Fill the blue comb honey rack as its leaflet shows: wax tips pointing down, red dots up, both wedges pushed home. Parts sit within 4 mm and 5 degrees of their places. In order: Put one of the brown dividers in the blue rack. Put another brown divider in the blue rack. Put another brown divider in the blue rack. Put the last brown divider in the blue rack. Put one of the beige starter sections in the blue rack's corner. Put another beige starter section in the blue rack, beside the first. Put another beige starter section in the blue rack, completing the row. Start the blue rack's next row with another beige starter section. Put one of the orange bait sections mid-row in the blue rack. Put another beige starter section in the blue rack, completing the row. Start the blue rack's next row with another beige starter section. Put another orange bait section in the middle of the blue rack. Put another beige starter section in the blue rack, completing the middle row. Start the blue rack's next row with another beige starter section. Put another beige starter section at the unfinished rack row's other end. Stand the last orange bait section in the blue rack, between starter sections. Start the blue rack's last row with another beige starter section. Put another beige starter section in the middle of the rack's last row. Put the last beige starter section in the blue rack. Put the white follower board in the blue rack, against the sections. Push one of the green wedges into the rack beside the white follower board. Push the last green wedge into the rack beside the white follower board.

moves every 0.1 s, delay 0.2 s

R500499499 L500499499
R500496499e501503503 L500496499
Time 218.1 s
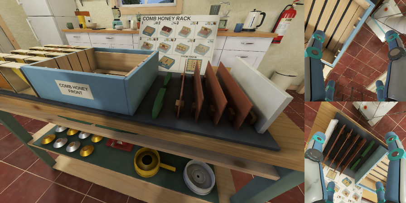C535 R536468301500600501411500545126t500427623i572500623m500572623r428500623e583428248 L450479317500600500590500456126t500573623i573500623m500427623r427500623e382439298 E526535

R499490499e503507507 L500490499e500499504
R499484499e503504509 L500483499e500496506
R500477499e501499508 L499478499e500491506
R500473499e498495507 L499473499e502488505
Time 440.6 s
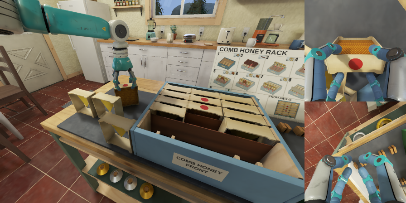C534 R621539225503600501511499599022t500482623i518500623m500518623r482500623e630459158 L467561368500600500546500589068t500541623i541500623m500459623r459500624e413495321 E528534

Lt500492500i492500500m500508500r508500500
Lt500496499i494500499m500506499r506500499
Lt500498500i497500500m500503500r503500500
Lt500498500i495500500m500505500r502500500
Li496500499m500503500r504500499
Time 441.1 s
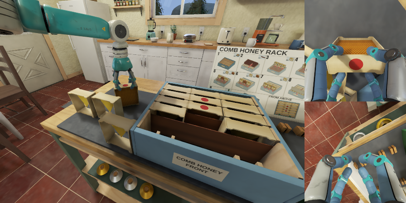C534 R621539225503600501511499599022t500482623i518500623m500518623r482500623e630459158 L467561368500600500546500589058t500536623i535500623m500465623r465500623e413495321 E528534

L500497499t500496500i494500499m500505499r506500499
L500491499t500497499
L500481500i496500499
L500466500
L500453500
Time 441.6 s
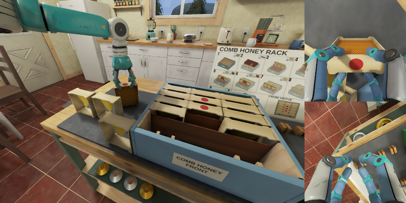C534 R621539225503600501511499599022t500482623i518500623m500518623r482500623e630459158 L468557368500600500546500589055t500534623i534500623m500466623r466500623e413493322 E528534

L500447500
L500447499
L505451494500501500500
L513458488500503500500
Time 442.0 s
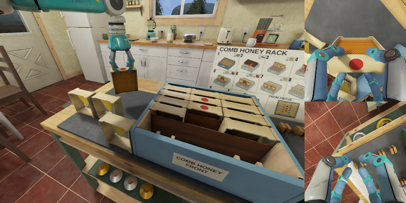C534 R621539225503600501511499599022t500482623i518500623m500518623r482500623e630459158 L468536368500600500546500589055t500534623i534500623m500466623r466500623e411483323 E528534

L524474478501507501500
L534490469502510501500
L539498465502511501500
L540498465502511501500
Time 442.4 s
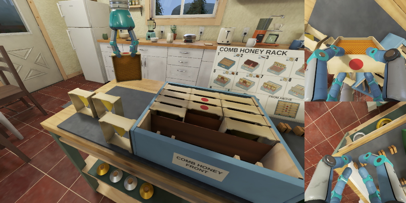C534 R621539225503600501511499599022t500482623i518500623m500518623r482500623e630459158 L478524359499600502555499584055t500534623i534500623m500466623r466500623e414479325 E528534

L539498465502511501500
L539499464501511501500
L540499464501511501500
L539498465502511500500
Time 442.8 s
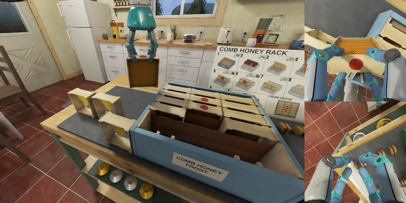C534 R621539225503600501511499599022t500482623i518500623m500518623r482500623e630459158 L496524343498600505568498573055t500534623i534500623m500466623r466500623e426480327 E528534

L539499464502512500500
L539499465502511501500
L539499464502511501500
L540498464502511500500
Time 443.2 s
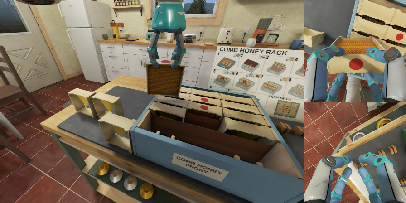C534 R621539225503600501511499599022t500482623i518500623m500518623r482500623e630459158 L513525328498600509580497560055t500534623i534500623m500466623r466500623e443481326 E528534

L539498465502511500500e542490491
L536499467502511501500e541486489
L529500472502509501500
L522502479501507500500
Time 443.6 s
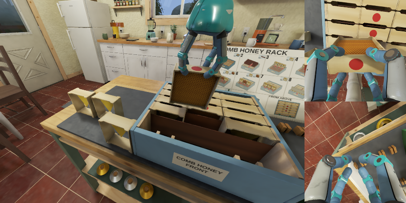C534 R621539225503600501511499599022t500482623i518500623m500518623r482500623e629459158 L531524313498599512589496546055t500534623i534500623m500466623r466500623e462477322 E528534

L513506488500504499500
L506510494
L501507497
hold
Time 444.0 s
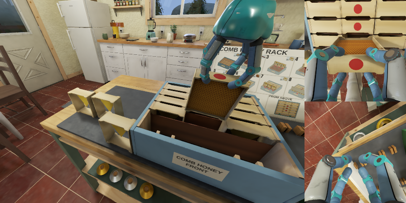C534 R621539225503600501511499599022t500482623i518500623m500518623r482500623e629459158 L537527307499599513592496539055t500534623i534500623m500466623r466500623e469478319 E528534

hold
hold
L500499501501500500500
L500499502501501501500
L499502501
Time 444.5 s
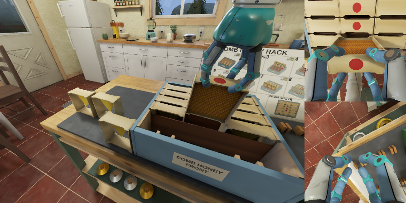C534 R621539225503600501511499599022t500482623i518500623m500518623r482500623e629459158 L537528307499599513592496540055t500534623i534500623m500466623r466500623e469479319 E528534

L499506499
L500507499
L501504499
L502501498500500499500
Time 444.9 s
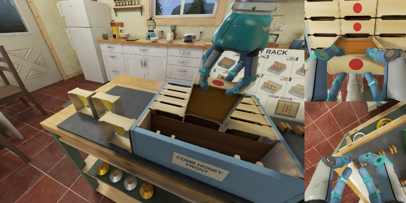C534 R621539225503600501511499599022t500482623i518500623m500518623r482500623e629459158 L537531307498599514592496539055t500534623i534500623m500466623r466500623e469480319 E528534

L503501498
L500503500499500498500
L497505502498500496500
L496508503499500496500
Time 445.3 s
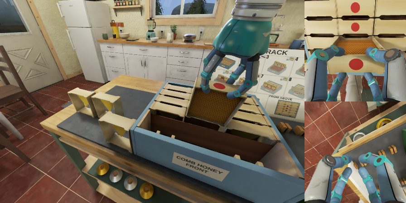C534 R621539225503600501511499599022t500482623i518500623m500518623r482500623e629459158 L538532307500599513592495539055t500534623i534500623m500466623r466500623e469481319 E528534

L496510501499500498500
L498507498
L499503499498500501500
L500502502495500502500
